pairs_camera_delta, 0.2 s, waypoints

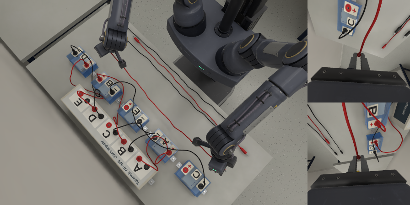R -202 -233 1041, -32 -9 94, -80 56 -22, 11. L 254 236 896, 25 56 79, 54 -76 36, 11. Base. Camera 1131, 0 -29 -96

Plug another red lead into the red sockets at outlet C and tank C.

R: position x=-16 y=+37 z=-43 rotation rx=-7.9 ry=+5.6 rz=-0.7 grip=-11 | L: position x=-28 y=+9 z=-34 rotation rx=+5.1 ry=-9.5 rz=-0.3 grip=-11 | base forward=+0 left=+0 turn_left=+0.0
